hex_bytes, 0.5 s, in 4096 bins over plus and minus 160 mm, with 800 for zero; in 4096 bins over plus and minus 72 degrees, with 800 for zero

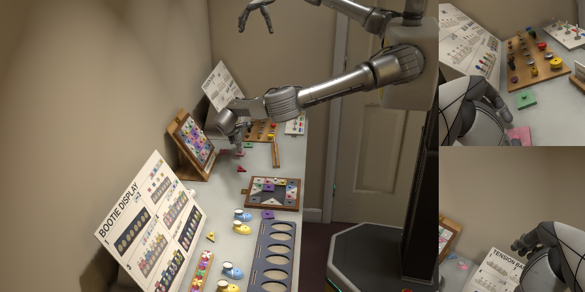R 126 362 1648, -5 100 2, -94 -5 33, 104, tips 9 -10 133, 25 112 135, 7 113 135, -11 113 131. L 40 848 1551, 22 97 5, 1 5 -100, 14, tips 16 -29 122, 18 -73 124, 7 -47 80, -11 -44 71. Camera 880, -3 47 88, 100 6 0

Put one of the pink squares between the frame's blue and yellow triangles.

8077FA7FD8008008000008008008008008008008008008008008008007F5801826800800800DF78047F3800801818801800800800800800800
